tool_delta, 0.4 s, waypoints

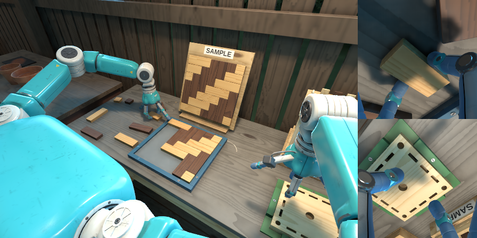R 259 438 300, 0 100 0, 55 0 84, 43, tips 0 -28 123, 93 0 112, 0 28 123, -94 0 110. L -138 572 792, 7 100 -6, 63 0 78, 34, tips 0 24 123, 96 0 109, 0 -24 123, -95 0 110. Base. Camera 588, -2 60 80, 100 4 0

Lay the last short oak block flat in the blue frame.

R500500499500500500501t500500500i503500497m500501500r498500498 L500500502500500499483t500496499i498500502m500506498r501500501 B501500500
